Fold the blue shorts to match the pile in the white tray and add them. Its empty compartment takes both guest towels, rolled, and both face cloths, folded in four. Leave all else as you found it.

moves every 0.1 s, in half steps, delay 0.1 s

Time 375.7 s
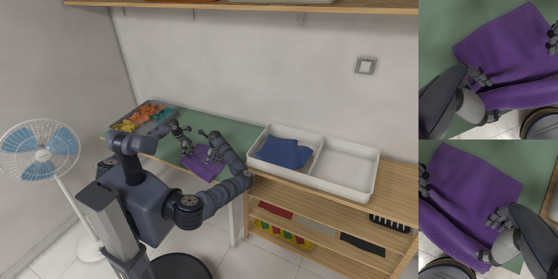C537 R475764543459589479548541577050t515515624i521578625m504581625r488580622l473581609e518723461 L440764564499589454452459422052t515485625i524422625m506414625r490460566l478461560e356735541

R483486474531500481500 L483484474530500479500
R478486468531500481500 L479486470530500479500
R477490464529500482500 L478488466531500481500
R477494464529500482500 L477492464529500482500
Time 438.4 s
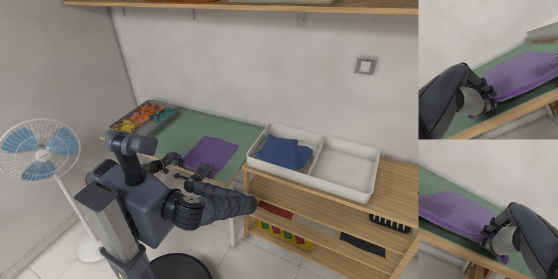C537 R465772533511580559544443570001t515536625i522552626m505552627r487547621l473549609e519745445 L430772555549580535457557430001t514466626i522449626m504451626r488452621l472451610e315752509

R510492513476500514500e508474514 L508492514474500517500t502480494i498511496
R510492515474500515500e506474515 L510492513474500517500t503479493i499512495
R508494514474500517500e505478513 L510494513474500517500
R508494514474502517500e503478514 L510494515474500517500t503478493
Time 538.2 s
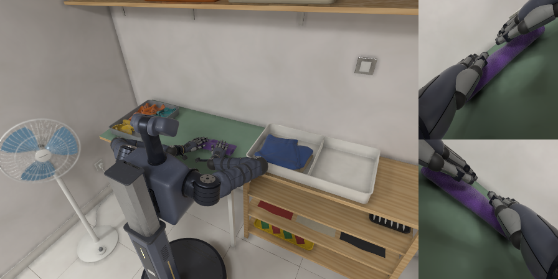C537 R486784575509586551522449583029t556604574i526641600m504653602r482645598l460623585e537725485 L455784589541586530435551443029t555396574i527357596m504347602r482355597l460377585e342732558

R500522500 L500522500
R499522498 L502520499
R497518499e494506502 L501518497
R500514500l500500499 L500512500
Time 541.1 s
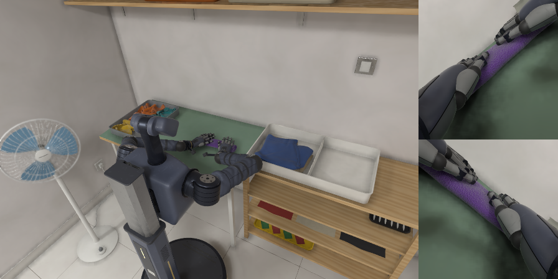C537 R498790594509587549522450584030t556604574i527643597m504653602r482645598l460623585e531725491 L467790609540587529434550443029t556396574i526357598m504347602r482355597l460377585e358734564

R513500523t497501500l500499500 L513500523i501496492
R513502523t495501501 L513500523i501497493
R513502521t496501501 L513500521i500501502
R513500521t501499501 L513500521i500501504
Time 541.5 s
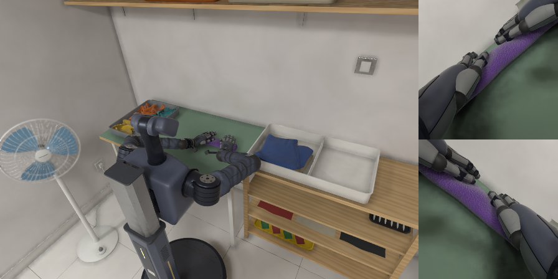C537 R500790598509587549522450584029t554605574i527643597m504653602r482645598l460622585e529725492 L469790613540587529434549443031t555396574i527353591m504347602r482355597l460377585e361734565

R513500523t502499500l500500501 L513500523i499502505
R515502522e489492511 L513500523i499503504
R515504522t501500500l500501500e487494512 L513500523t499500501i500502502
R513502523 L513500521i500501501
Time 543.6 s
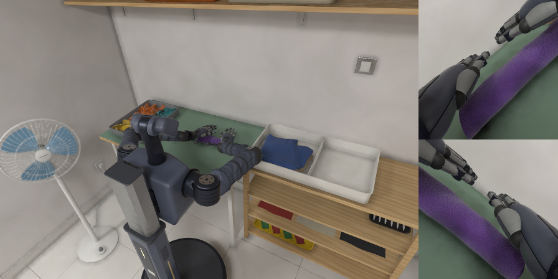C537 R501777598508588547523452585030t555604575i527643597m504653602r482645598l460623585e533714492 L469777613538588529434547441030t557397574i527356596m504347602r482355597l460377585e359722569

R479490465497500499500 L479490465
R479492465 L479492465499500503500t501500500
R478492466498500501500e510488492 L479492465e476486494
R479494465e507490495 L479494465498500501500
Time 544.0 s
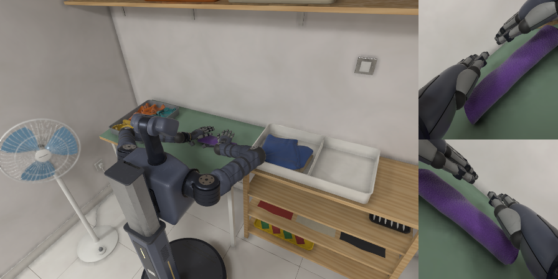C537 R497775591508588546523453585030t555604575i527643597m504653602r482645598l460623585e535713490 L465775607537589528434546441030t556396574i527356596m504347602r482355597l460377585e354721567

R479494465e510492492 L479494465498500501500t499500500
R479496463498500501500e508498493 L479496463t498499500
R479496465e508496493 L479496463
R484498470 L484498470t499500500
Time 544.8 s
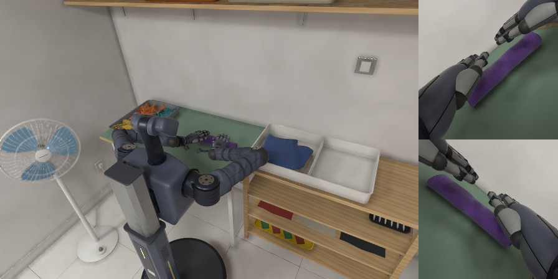C537 R489773579508589545523454586030t555604575i527643597m504653602r482645598l460623585e538712487 L458773594536589527433545441030t556397574i527356596m504347602r482355597l460377585e346719564

L500500500
R498498501498500501500 L498498501t500501500
R499488507496502501500 L489486504498498501500t501500500
R500476515494504502500 L481470512498494501500t500500501
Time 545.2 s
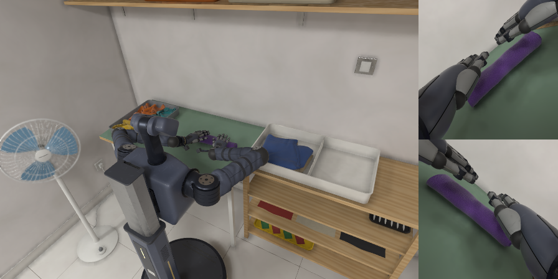C537 R489773579508589545524455586030t555604575i527643597m504653602r482645598l460623585e538711487 L458773594536589526433545441029t555396574i527356596m504347602r482355597l460377585e346719564

R500464522491506506500 L469456519496490501500
R500456526488508507500e484460519 L460446525494488502500t499500500
R497456529486508508500e481454523 L455442527493488503500t498499500
R496460532486508508500 L453444528493488503500t496498500
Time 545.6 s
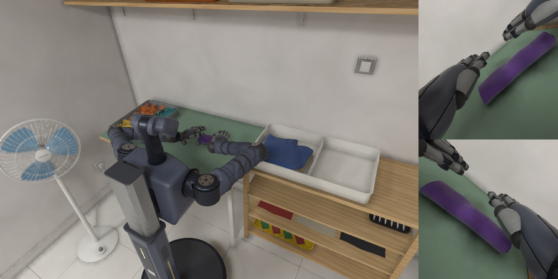C537 R489767583506592538529462588030t555604575i527643597m504653602r482645598l460623585e536706490 L452764598534590526437542435030t556397575i527356596m504347602r482355597l460377585e341713562

R496470534488508507500 L451446528493488503500t495498500
R497476536488508507500 L453446528494488500500t498499500
R497486536487508510500 L450450527494486500500t502501500
R497488536487508512500 L447454528492484501500t502500500
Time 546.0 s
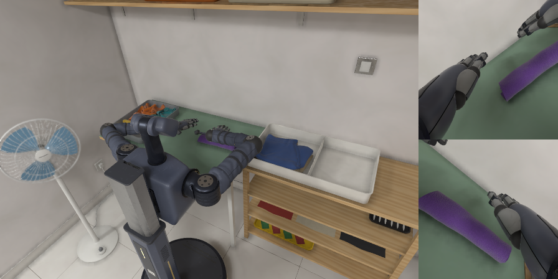C537 R488760590503596528536473589030t555604575i527643597m504653602r482645598l460623585e530700495 L441752604530592524443538427028t553395575i527356596m504347602r482355597l460377585e334707558

R498492538489508511500 L445456529491482499500t499500500
R497492540489506511500 L445456529491482499500t501500500
R497494540489506511500 L442458528491482499500
R497494540489508511500 L440460528491482499500
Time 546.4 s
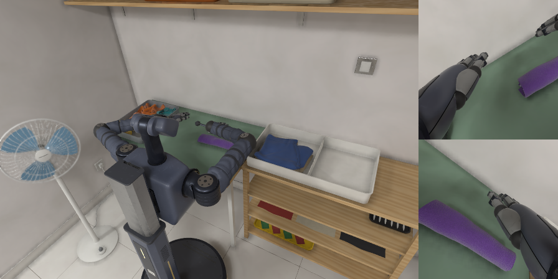C537 R487758599494598518543486589030t555604575i527643597m504653602r482645598l460623585e522700502 L428741611527594522454532417029t554396575i527356596m504347602r482355597l460377585e326703552

R495496541489508511500 L438460529491482499500
R493496542489508511500 L438464527492484501500
R495498535490506508500 L449472523494488500500
R499500524494504507500 L466482516496490500500
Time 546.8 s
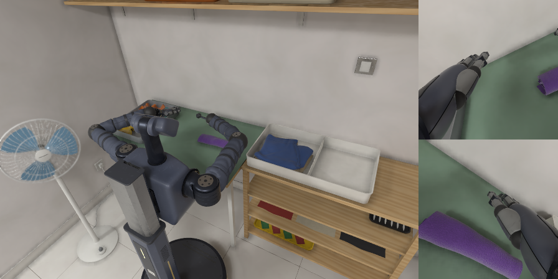C537 R486757607488599511549496587030t555604575i527643597m504653602r482645598l460623585e513702506 L416734617525595519464528411030t556396575i527356596m504347602r482355597l460377585e322702549

R500500511e483514507 L484490509e495500498
Le501496497
hold
hold
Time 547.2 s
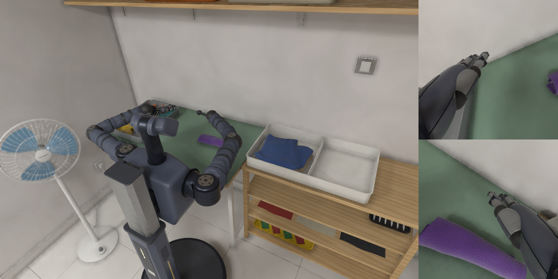C537 R486757610485599508550501586030t555604575i527643597m504653602r482645598l460623585e509704508 L411732619525595518468526409030t556396575i527356596m504347602r482355597l460377585e321701547

Rl500501498
Rt511493504i499496506m500498503
Rt523468520i497488513m500487512r501494506l501500500
Rt514438538i495472522m500476518r503486513l503496505
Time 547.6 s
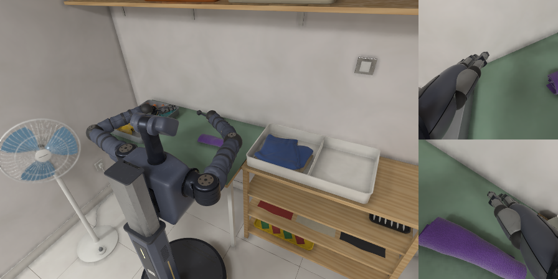C537 R486757610485599508550500586031t558602575i527643598m504653602r482645598l460623586e509704508 L411732619525595518468526409030t556396575i527356596m504347602r482355597l460377585e321701547

Rt479415545i496472520m500462519r504473519l507489511
Rt442414530i497478512m500466512r504475516l509486513
Rt450443512i499489505l507490509
Rt467470499r501487505
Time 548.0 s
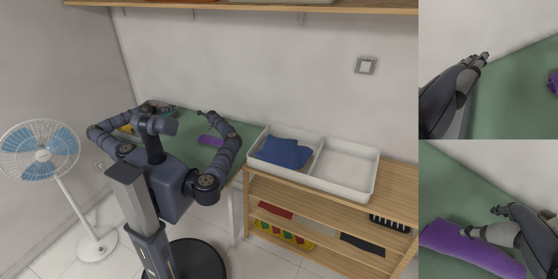C537 R486757610485599509550500586081t550517624i522612622m504615624r486620617l467613596e509704508 L411732619525595518468526409030t556396575i527356596m504347602r482355597l460377585e321701547

Rl502495503
Rt493496498
R500502500t497501500i500498501m500497500r500496500l501498501
R503514501
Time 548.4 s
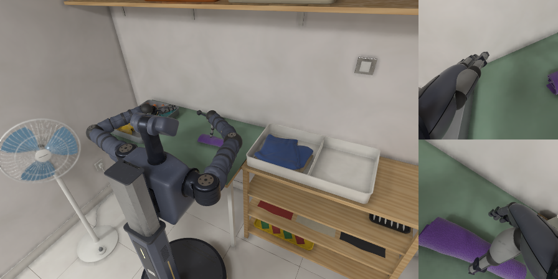C537 R486757610485598509550500586096t517488623i521606624m504607625r487607622l472602604e509704508 L411732619525595518468526409030t556396575i527356596m504347602r482355597l460377585e321701547

R503528501e496526501
R504544500e497538499
R504556500e494542500 Le500498500
R504560500e490536502
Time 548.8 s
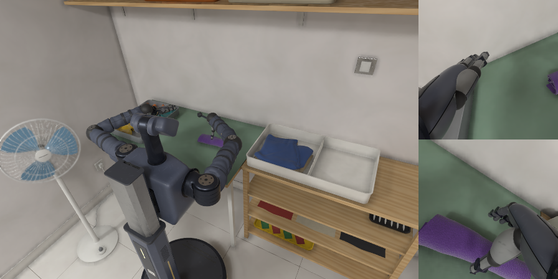C537 R486763610485598508550500586096t516490623i521604625m504604625r487604621l473599605e508708508 L411732619525595519468526409030t556396575i527356596m504347602r482355597l460377585e321701547

R504558500
R504546500
R503530501
R502516499
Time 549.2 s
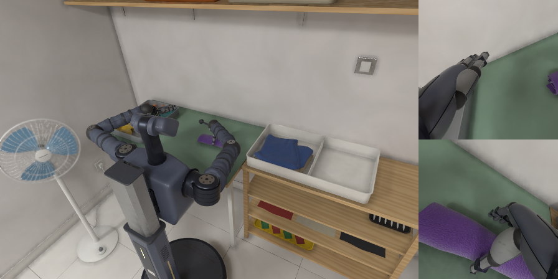C537 R487776610485598508550500587096t516490623i521604625m504604625r487604621l473599605e506716508 L411732619525595518468526409030t556396575i527356596m504347602r482355597l460377585e321701547

hold
hold
hold
Rt499512501i500490501m500492500r500491500l500492504
Rt499515501i500487501m500488500r500488500l500488504
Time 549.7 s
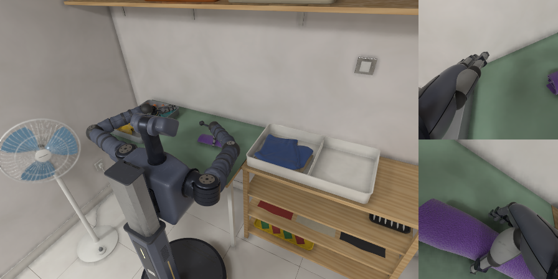C537 R487777610485598509550500586096t516490624i521604625m504604625r487604621l473599605e506717508 L411732619525595518468526409030t556396575i527356596m504347602r482355597l460377585e321701547

Rt500513500i500488500m500488500r500488500l500488503
Rt500511500i500491500m500488500r500488500l500488501
Rt500513500i500490500m500488500r500488500
Rt500514500i500490500m500488500r500488500l499496498
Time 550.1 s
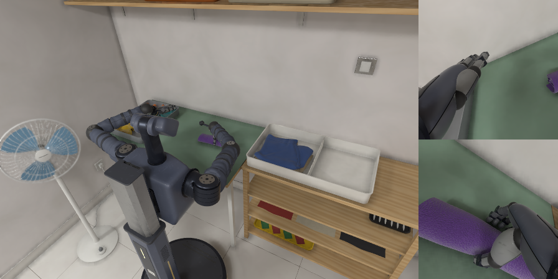C537 R487777610485598509550500586069t515505624i521589626m504590625r487590621l473583611e506717508 L411732619525595518468526409030t556396575i527356596m504347602r482355597l460377585e321701547

Rt500512500i500490500m500488500r500488500l499494499
Rt501510500i500489500m500488500r500489500l500497500
Rt501501500i500498500m500499500r500495500l500498500
Rt501506499i500495499m500498499r500495500l500497500
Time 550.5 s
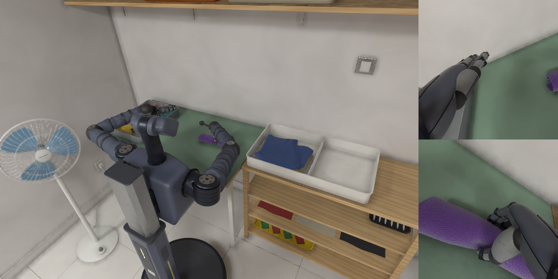C537 R487777610485598508550500586041t514519625i521576626m504574626r487574622l472575609e506716508 L411732619525595519468526409030t556396575i527356596m504347602r482355597l460377585e321701547

Rt501509498i500495499m500497499r500495500l500495500
hold
hold
Rt500506499i500497499m500498500r500498500l500498500
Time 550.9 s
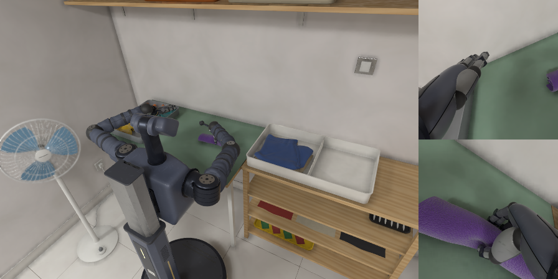C537 R487777610485598509550500586033t515524624i521571625m504572625r487569622l472571610e506716508 L411732619525595518468526409030t556396575i527356596m504347602r482355597l460377585e321701547

Rm500498500
hold
Rt500505500i500497500m500498500r500498500l500499500
hold
Rt500506499m500498500l500498500
Ri500497500m500497500r500498500
Rt500504499r500497500l500498500
Rt500502500i500498500m500498500
Rt500501500i500499500l500498500
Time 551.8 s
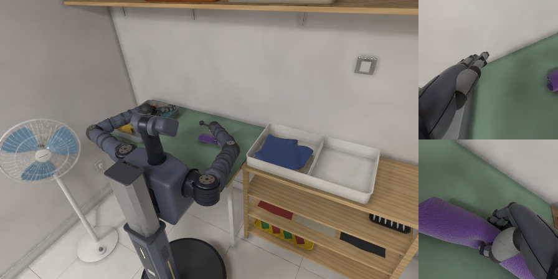C537 R487776610485598509550500587028t516526624i521569625m504568625r487565622l472567610e506716508 L411732619525595519468526409030t556396575i527356596m504347602r482355597l460377585e321701547

hold
Rt499502500r500499500
Rt499501500
Ri500499500
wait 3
R500504500t500506499i500497499m500499500
R500504500500502500500t500509498i500495499m500498499
R500506500t500509498
R501506502
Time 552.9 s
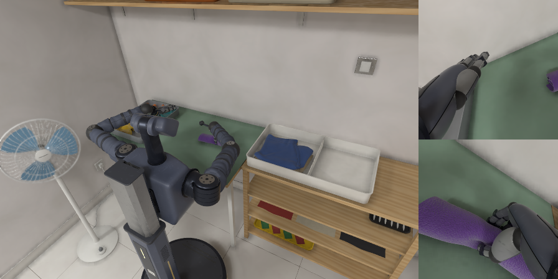C537 R487777610485598509551500586027t516526624i521568625m504567625r487563622l472565610e505717508 L411732619525595519468526409030t556396575i527356596m504347602r482355597l460377585e321701547

R501508502
R500508500
hold
Rt500507499
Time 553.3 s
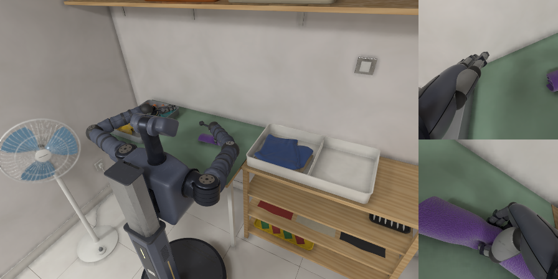C537 R487777610485598509551500586026t516527624i521568625m504567624r487563622l472565610e505717508 L411732619525595519468526409030t556396575i527356596m504347602r482355597l460377585e321701547

hold
hold
Ri500496499m500498500r500499500
Rl500499500
hold
Rt500508498
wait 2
R501504502
R501502502t500507499
R503500501
R503498501500498500500
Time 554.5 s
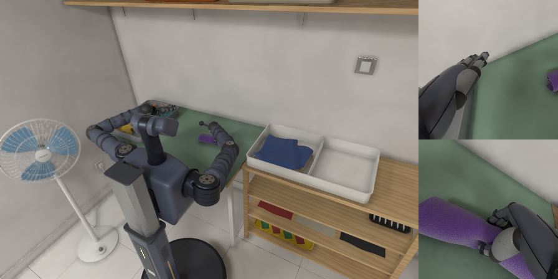C537 R487777610485598509551500586025t516527624i521568625m504566625r487563622l472564610e505717508 L411732619525595519468526409030t556396575i527356596m504347602r482355597l460377585e321701547

Ri499496500
Rt500508498r500499500
Ri500495499m500498500l500499500
Rr500498500
hold
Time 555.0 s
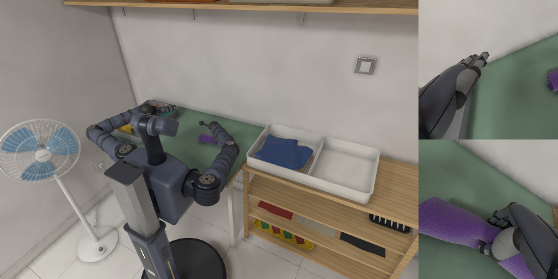C537 R487777611485598509550500586023t516528624i521567625m504566625r487562622l472564610e505717508 L411732619525595519468526409030t556396575i527356596m504347602r482355597l460377585e321701547

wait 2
R502498499
R501490497
R501482497
R501478497t500506499l500499500
